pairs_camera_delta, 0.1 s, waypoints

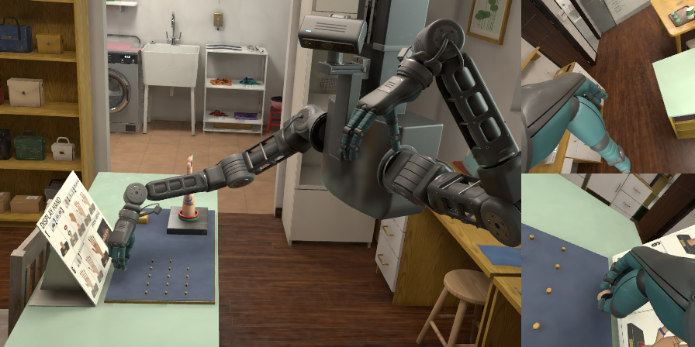R -434 286 1773, -9 95 30, -25 27 -93, 12, tips 16 34 124, 24 61 125, 6 60 125, -10 41 62. L 205 -48 1035, -7 93 35, 89 -10 44, 96, tips 15 12 123, 21 -106 124, 4 -106 125, -13 -107 122. Base. Camera 980, 7 -93 -35

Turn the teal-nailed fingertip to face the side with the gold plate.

R: position x=+20 y=-69 z=+25 rotation rx=-1.4 ry=+6.7 rz=+1.6 grip=-12 thumb thumb_x=-1 thumb_y=+8 thumb_z=-2 index index_x=-1 index_y=-2 index_z=-1 middle middle_x=+0 middle_y=-5 middle_z=-2 ring ring_x=+0 ring_y=+0 ring_z=-3 | L: position x=+0 y=+0 z=+0 | base forward=+0 left=+0 turn_left=+0.0
